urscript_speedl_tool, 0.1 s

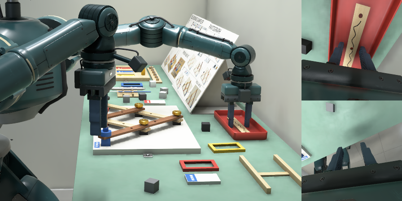R -98 301 966, 0 100 0, -13 0 -99, 43. L 280 441 1471, 1 100 0, 99 -1 13, 41. Base. Camera 442, 1 25 97, 100 -2 0

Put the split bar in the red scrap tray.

speedl(in_tool([0.000, 0.000, 0.000, 0.00, 0.00, 0.00]), a=5) # right
rq_move(155) # right
speedl(in_tool([0.003, -0.003, -0.035, 0.00, 0.00, 0.00]), a=5) # left
rq_move(161) # left
set_base([0.000, 0.000, 0.00])
